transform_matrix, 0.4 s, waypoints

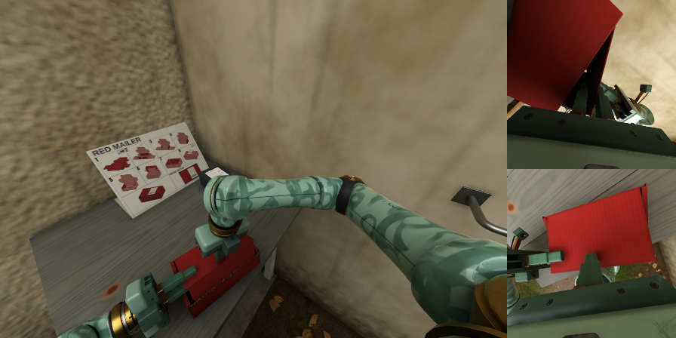R 413 -62 137, 11 18 -98, 22 -96 -15, 0. L 406 10 107, 20 -98 0, 36 7 93, 15. Base. Head -26 34. Camera 161 -39 556, 75 -36 -56, -43 -90 0
right matrix: 0.969 0.218 0.113 0.413 0.196 -0.964 0.177 -0.062 0.148 -0.149 -0.978 0.137; gripper: 0.000
left matrix: 0.912 0.361 0.196 0.406 0.183 0.069 -0.981 0.010 -0.367 0.930 -0.003 0.107; gripper: 0.015
base: 0.000 0.000 0.000
head: -0.448 0.588

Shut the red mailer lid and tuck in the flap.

right matrix: 0.969 0.219 0.114 0.412 0.197 -0.964 0.176 -0.062 0.149 -0.148 -0.978 0.136
left matrix: 0.913 0.352 0.205 0.396 0.192 0.071 -0.979 0.081 -0.360 0.933 -0.003 0.117
